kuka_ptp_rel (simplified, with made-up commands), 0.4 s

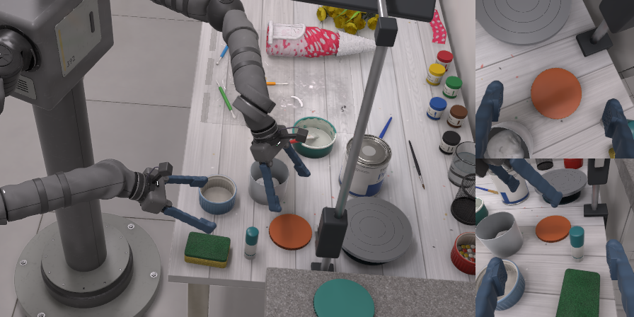R joints 67 73 -81 125 -147 32 -147, 573 -217 166, 72 49 -48, 56 -83 0, 124. L joints 89 2 -92 60 -137 82 -149, 728 -66 145, 49 -8 -87, -16 -99 0, 124. Camera 1015 -1168 1471, -25 63 -74, 91 42 6

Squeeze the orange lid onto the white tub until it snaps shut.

R: PTP_REL {A1 0.00, A2 -0.02, A3 0.02, A4 0.04, A5 -0.07, A6 0.07, A7 0.03}
L: PTP_REL {A1 -4.70, A2 -2.24, A3 -1.58, A4 -4.85, A5 -0.80, A6 -6.14, A7 1.52}
